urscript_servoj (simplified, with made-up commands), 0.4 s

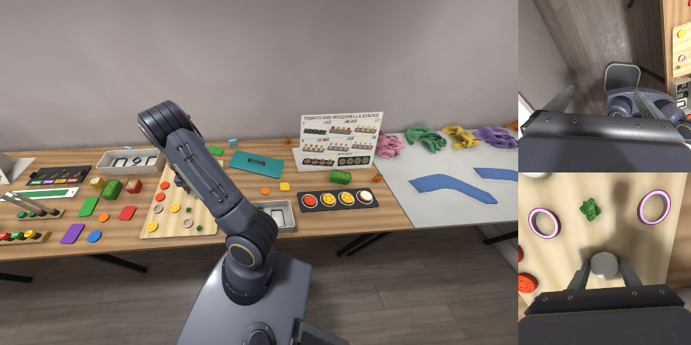R joints 6 46 -30 96 6 33 38, 450 -391 791, 0 0 -100, -93 -36 0, 56. L joints 68 -14 66 81 -8 103 -5, 335 271 1249, 0 0 -100, 0 -100 0, 110. Torso joints 516. Base. Head -70 52. Camera -2 -71 1523, 21 -58 -79, -94 -34 0
right: servoj([0.1065, 0.8109, -0.5195, 1.6726, 0.1037, 0.5716, 0.6697])
right: rq_move(126)
left: servoj([1.1881, -0.2361, 1.1447, 1.4187, -0.1385, 1.8013, -0.0854])
left: rq_move(0)
set_torso([0.516])
set_base([0.000, 0.000, 0.0000])
set_head([-1.2243, 0.9068])

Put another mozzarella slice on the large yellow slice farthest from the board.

right: servoj([0.1072, 0.8141, -0.5188, 1.6694, 0.1043, 0.5734, 0.6702])
right: rq_move(144)
left: servoj([1.1888, -0.2353, 1.1462, 1.4183, -0.1391, 1.8014, -0.0847])
set_base([0.000, 0.000, 0.0001])
set_head([-1.2223, 0.9057])
